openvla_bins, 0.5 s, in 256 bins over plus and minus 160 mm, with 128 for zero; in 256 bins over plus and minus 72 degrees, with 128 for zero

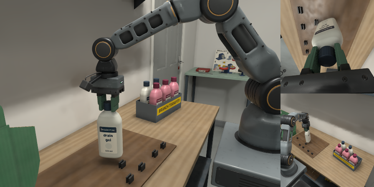R -105 43 668, 0 96 29, -95 -8 29, 33. Base. Camera 456, 0 -96 -28

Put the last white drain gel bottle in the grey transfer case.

148 105 185 128 128 128 0 128 128 128
